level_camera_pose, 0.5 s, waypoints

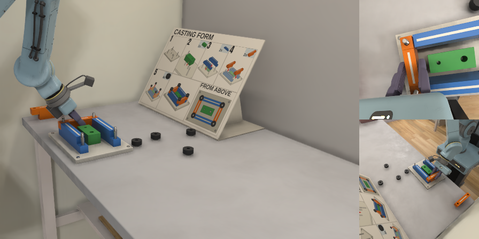R -269 345 988, 47 82 33, 58 0 -81, 26. Camera 390, 1 31 95, 100 -4 0
R433586497547582533558500419026

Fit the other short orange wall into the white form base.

R430574500545582534558502419026
